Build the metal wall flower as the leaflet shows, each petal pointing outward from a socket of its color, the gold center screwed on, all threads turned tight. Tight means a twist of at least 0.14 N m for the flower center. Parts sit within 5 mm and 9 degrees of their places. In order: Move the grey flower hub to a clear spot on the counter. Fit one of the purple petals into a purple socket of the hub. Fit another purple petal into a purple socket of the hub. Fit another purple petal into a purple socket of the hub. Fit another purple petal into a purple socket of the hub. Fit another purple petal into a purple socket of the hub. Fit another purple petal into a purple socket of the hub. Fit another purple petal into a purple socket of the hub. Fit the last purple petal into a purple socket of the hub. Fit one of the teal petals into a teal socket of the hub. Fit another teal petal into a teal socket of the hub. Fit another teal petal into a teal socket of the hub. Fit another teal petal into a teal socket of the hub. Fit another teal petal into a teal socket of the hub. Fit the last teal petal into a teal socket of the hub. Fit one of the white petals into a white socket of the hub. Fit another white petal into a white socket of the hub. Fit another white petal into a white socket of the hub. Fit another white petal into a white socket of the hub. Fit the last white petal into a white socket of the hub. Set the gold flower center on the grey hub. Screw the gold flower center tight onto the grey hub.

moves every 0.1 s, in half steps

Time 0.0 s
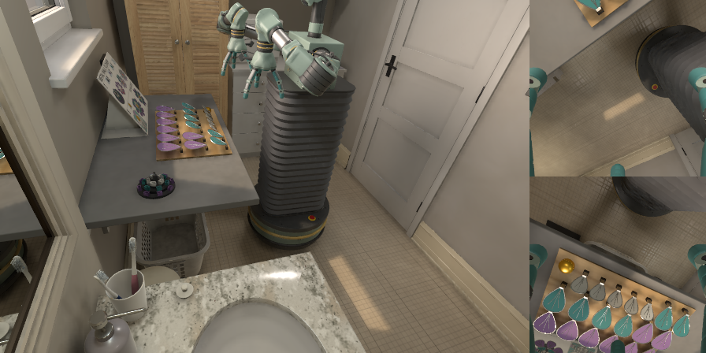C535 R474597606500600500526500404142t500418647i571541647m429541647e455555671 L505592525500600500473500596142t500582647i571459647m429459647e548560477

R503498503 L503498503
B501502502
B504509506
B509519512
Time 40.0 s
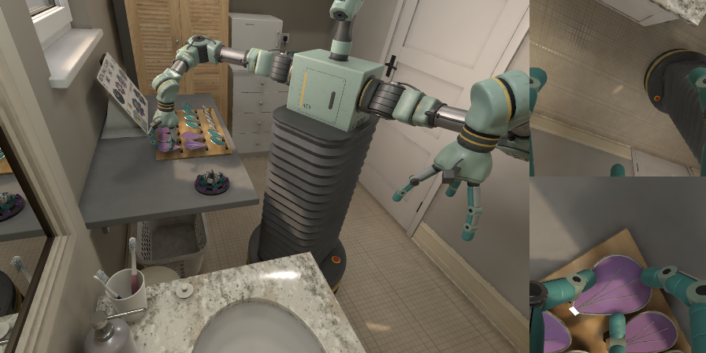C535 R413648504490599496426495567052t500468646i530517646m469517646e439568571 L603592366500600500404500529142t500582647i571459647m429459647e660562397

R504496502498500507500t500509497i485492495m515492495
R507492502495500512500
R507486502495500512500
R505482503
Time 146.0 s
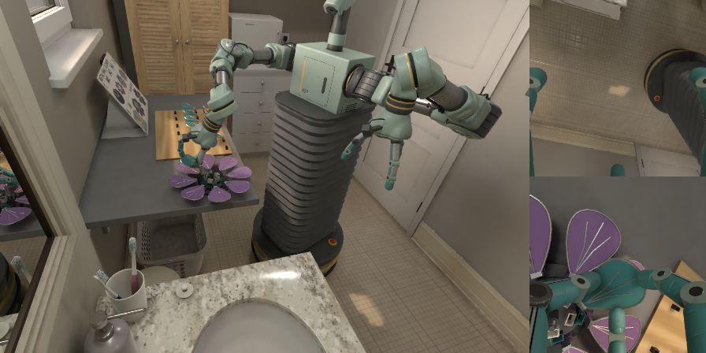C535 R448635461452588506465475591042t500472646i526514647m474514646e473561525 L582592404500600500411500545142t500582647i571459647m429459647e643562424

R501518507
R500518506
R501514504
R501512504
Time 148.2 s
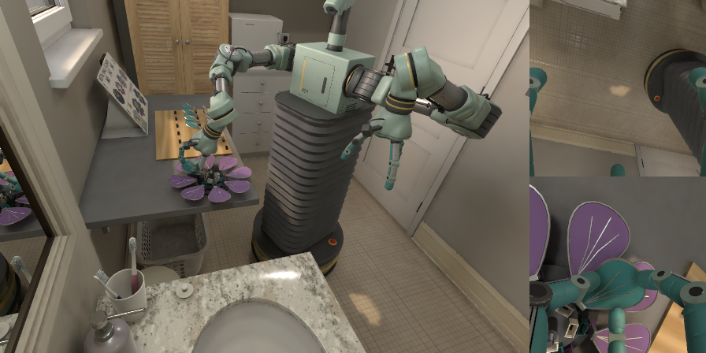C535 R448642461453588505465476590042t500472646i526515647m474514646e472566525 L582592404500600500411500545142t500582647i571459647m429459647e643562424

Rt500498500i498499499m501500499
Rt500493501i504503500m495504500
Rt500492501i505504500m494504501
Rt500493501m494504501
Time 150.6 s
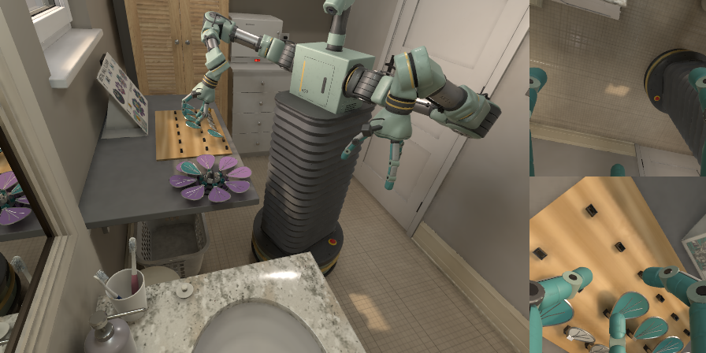C535 R435627535458591492439479576057t500463647i531518647m468518647e448549601 L582592404500600500411500545142t500582647i571459647m429459647e643562424

R465500670499478496500e546556712
R467508666500480497500e559578700
R469518657500482497500e570590682
R472532635e568588642
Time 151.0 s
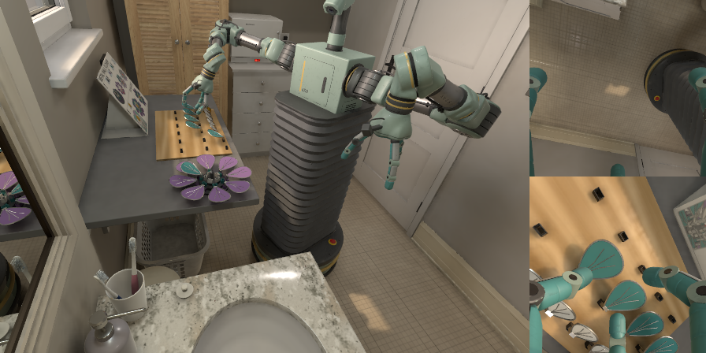C535 R430629561461591487430480569057t500463647i531518647m468518647e457559634 L582592404500600500411500545142t500582647i571459647m429459647e643562424

R474546610e559572605
R476554573501498502500e536550556
R478554542
R486540517
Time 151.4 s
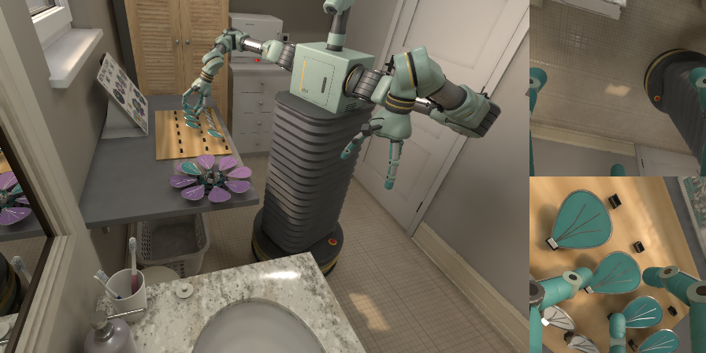C535 R427637572461591487429480568057t500463647i531518647m468518647e464569647 L582592404500600500411500545142t500582647i571459647m429459647e642562424

hold
hold
hold
hold
hold
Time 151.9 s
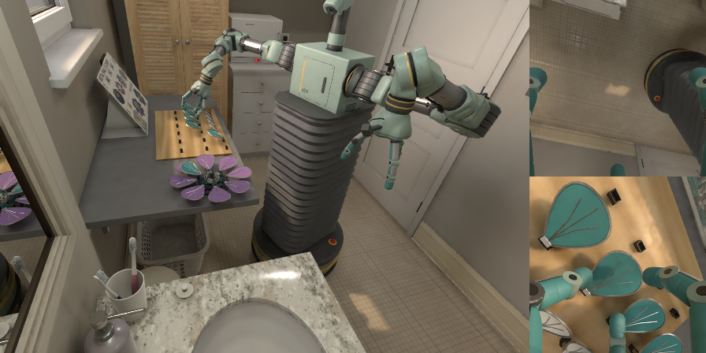C535 R426639572461591487429480568057t500463647i531518647m468518647e464570647 L582592404500600500411500545142t500582647i571459647m429459647e642562424

hold
hold
R502498499
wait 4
R497508500
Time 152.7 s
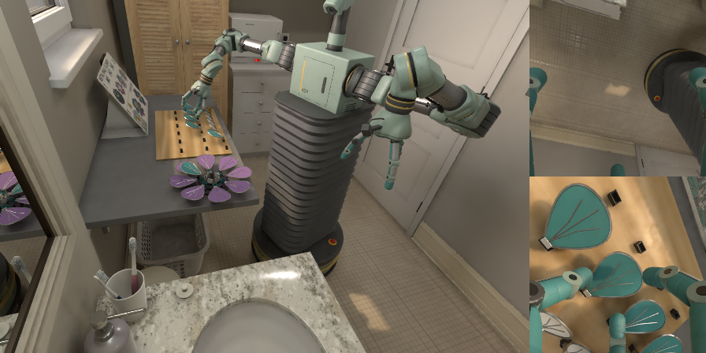C535 R426639572461591487429480568057t500463647i531518647m468518647e464569647 L582592404500600500411500545142t500582647i571459647m429459647e642562424

R493520498
R489526496
R489528496
R490520498
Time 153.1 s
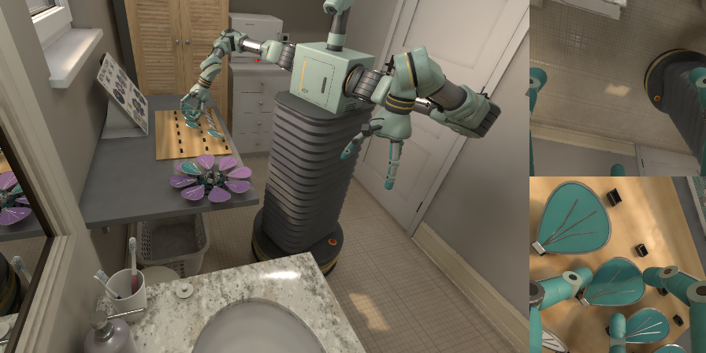C535 R424643571461591487429480568057t500463647i531518647m468518647e463570645 L582592404500600500411500545142t500582647i571459647m429459647e642562424

R494516500
hold
hold
hold
Rt500504500i496498500m504498500
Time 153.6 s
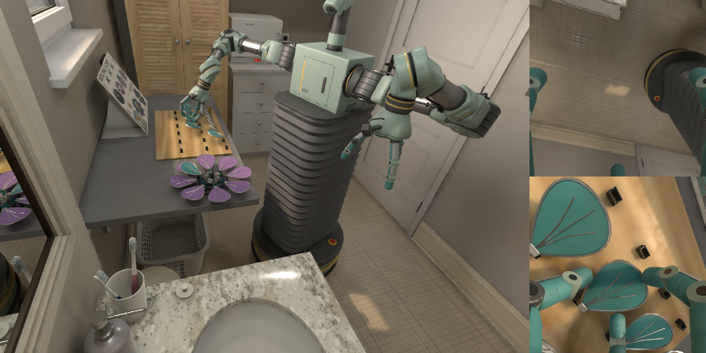C535 R423645571461591487429480568057t500463647i531518647m468518647e462570644 L582592404500600500411500545142t500582647i571459647m429459647e643562424

Rt500505500i495497500m505498500
Rt500505500m505498500
Rt500505500i499500500m502499500
Rt500501499i497499499m502499499
Rt500505498i492495497m507496497
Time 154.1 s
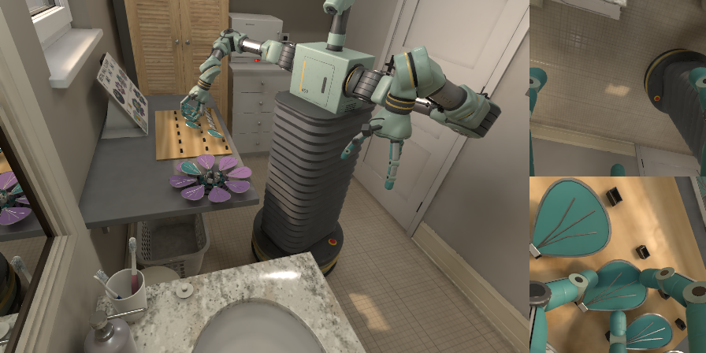C535 R423645571461591487429480568048t500469647i528517647m472517647e462570644 L582592404500600500411500545142t500582647i571459647m429459647e643562424

Rt500506498i490494497m509495497
Rt500506499m509495498
Rt500504499i490495497m509495498
Rt500505498i489494496m510495497
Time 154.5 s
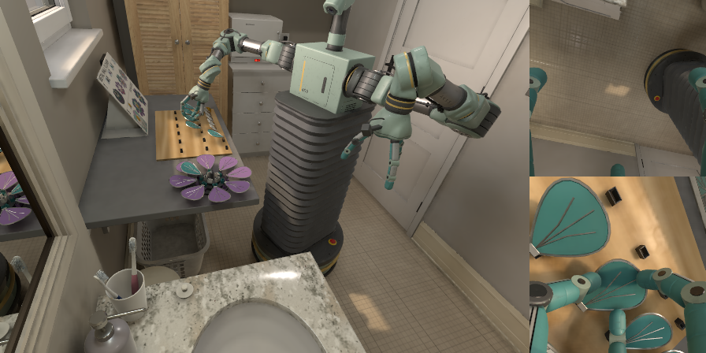C535 R423645571461591487429480568043t500473646i526515646m474515646e462570644 L582592404500600500411500545142t500582647i571459647m429459647e642562424

Rt500506498i488494496m511494496
Rt500507498i487493495m512493496
Rt500508497i486492494m514493495
R501500502500498503500t500509497i484492494m515492494
R504498502498498507500
R507494502496500511500
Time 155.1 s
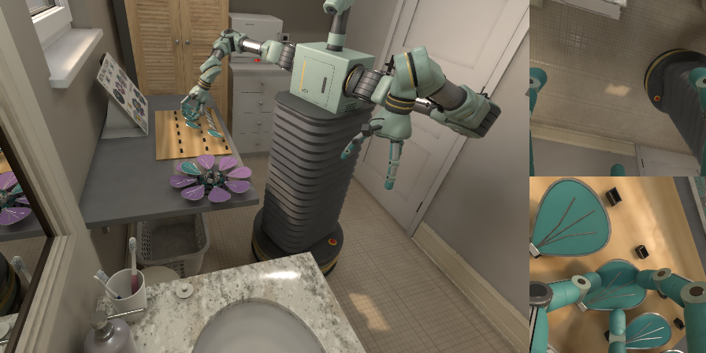C535 R424645571459590487429478567042t500473646i526515647m474515646e462570645 L582592404500600500411500545142t500582647i571459647m429459647e642562424

R507490502496500511500
R505484503
R503476503
R503464503498500501500
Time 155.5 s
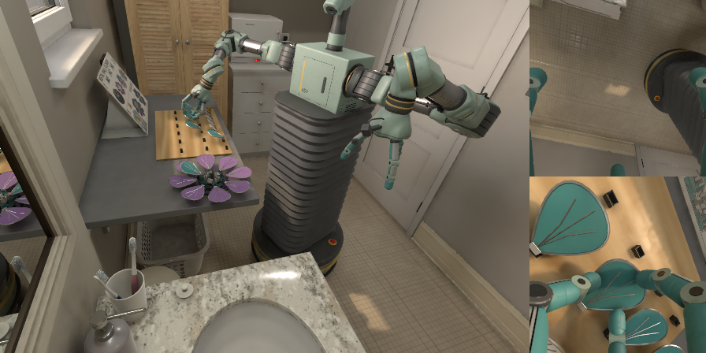C535 R424642572456589486430476568042t500473646i526514647m473514646e464571646 L581592404500600500411500545142t500582647i571459647m429459647e642562424

R501448502
R502432499
R503410495
R506396479500498500500
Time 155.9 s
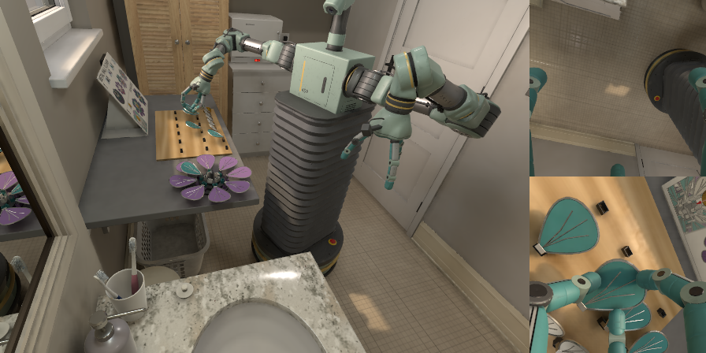C535 R424632571456588485430477568042t500473646i526514647m473514646e465569648 L582592404500600500411500545142t500582647i571459647m429459647e643562424

R512404437500492500500
R518426392502486499500e443440407
R521456350502480499500e427432370
R521476329502478499500e426436344
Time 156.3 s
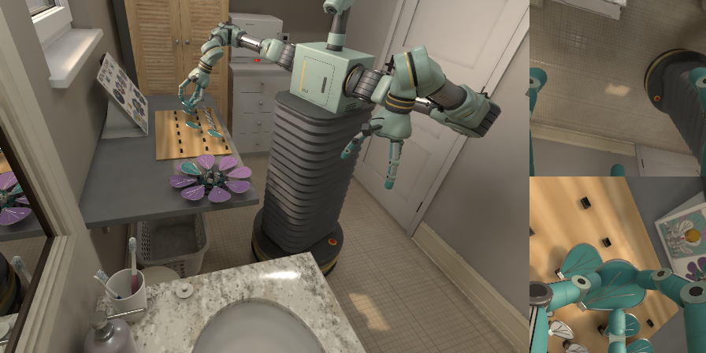C535 R426621555457589482426477562042t500473646i526514647m473514646e458562638 L582592404500600500411500545142t500582647i571459647m429459647e642562424

R522490317502474499500
R523496316500474497500
R529496316499472498500
R532498319499472498500
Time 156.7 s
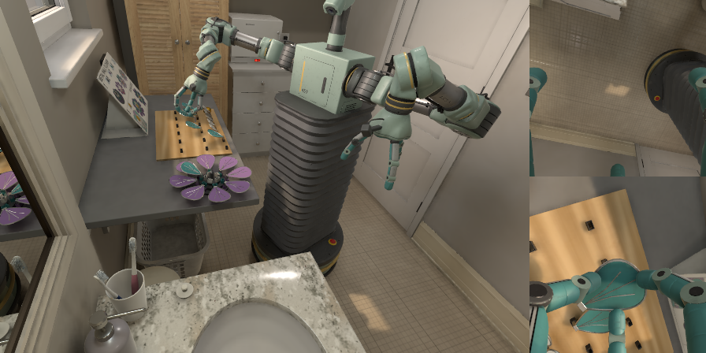C535 R429621526461589477417477551042t500473646i526514647m473514646e449555612 L581592404500600500411500545142t500582647i571459647m429459647e643562424

R539498321497472500500
R545498323497472500500
R552498325498472501500
R558498328498472501500
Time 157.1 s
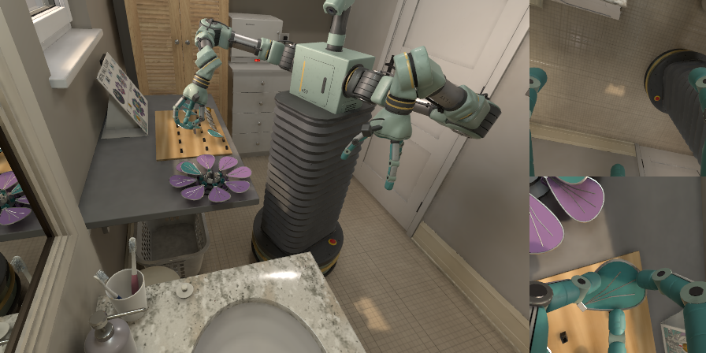C535 R436621498465589472411477539042t500473646i526514647m473514646e447554586 L582592404500600500411500545142t500582647i571459647m429459647e643562424

R565498330497470503500
R570498334497472503500
R573496337497472503500
R574496338497472503500
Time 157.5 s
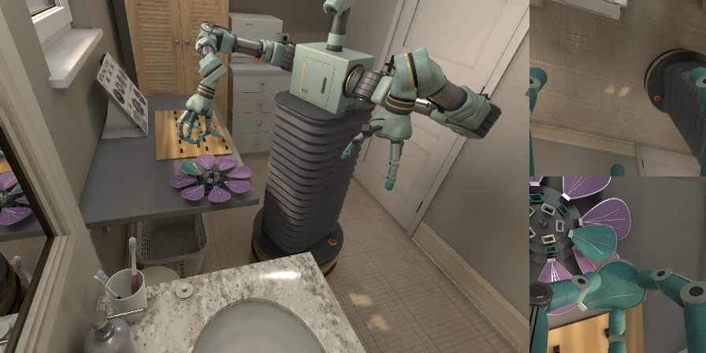C535 R446621471469589466406476525042t500473646i526514647m473514646e451555562 L582592403500600500411500545142t500582647i571459647m429459647e643562424

R570500342497476503500
R562512351496480501500
R547536383
R532558417496492501500
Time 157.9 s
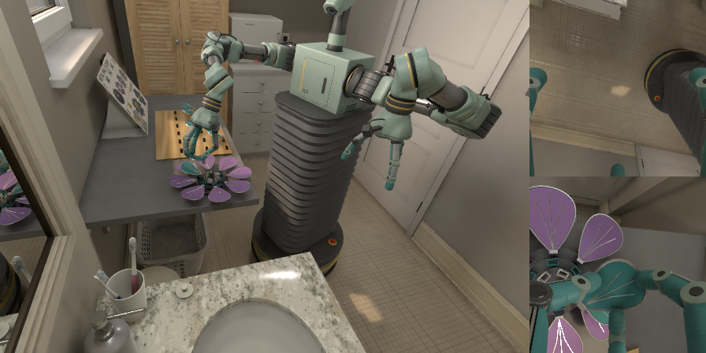C535 R455624448472588462404476516042t500473646i526514647m473514646e460558541 L582592403500600500411500545142t500582647i571459647m429459647e643562424

R516570457
R506566482
R502546496
R501524502
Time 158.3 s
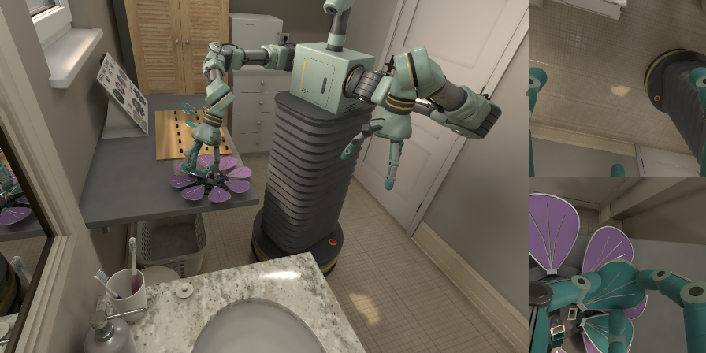C535 R456633444472588461404476515042t500473646i526514647m473514646e463566536 L582592404500600500411500545142t500582647i571459647m429459647e643562424

hold
hold
hold
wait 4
R500496506
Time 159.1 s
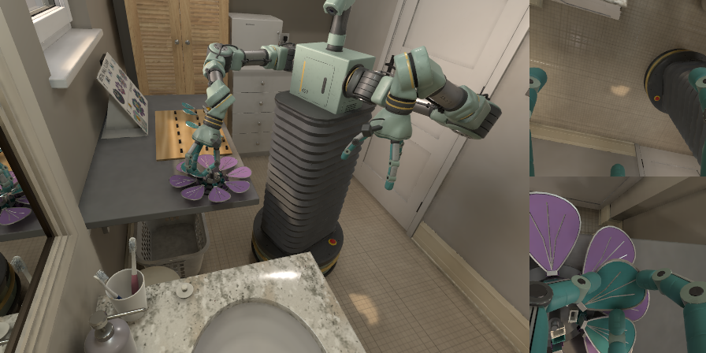C535 R456634444472588461404476515042t500473646i526514647m473514646e463567535 L582592404500600500411500545142t500582647i571459647m429459647e643562424

hold
hold
hold
hold
R497506503
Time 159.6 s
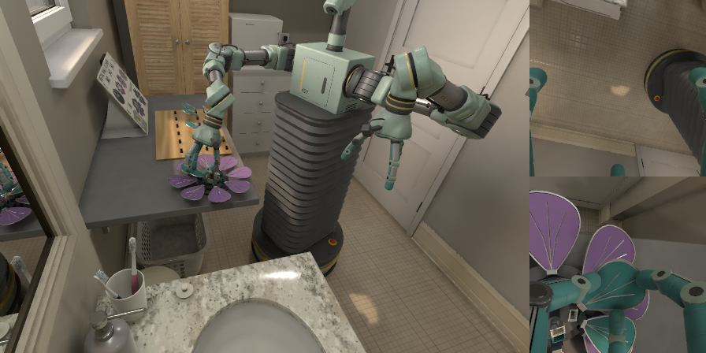C535 R456634444472588461404476515042t500473646i526514647m473514646e463567536 L582592404500600500411500545142t500582647i571459647m429459647e643562424

R494514502501500502500
R494520502
R497520503
R500516503
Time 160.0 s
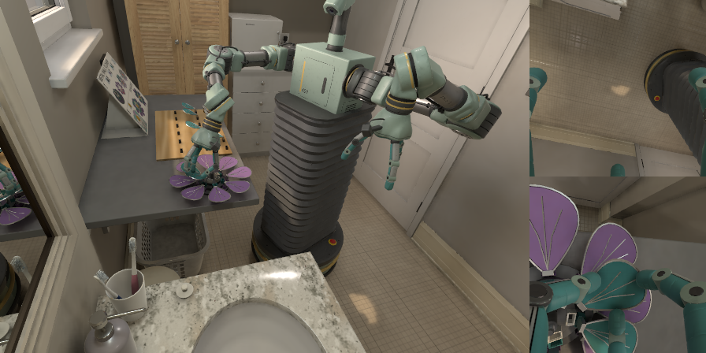C535 R455637444471588462404475514042t500473646i526514647m473514646e463569535 L582592404500600500411500545142t500582647i571459647m429459647e643562424

R501514504
R501512504
R501510504
hold
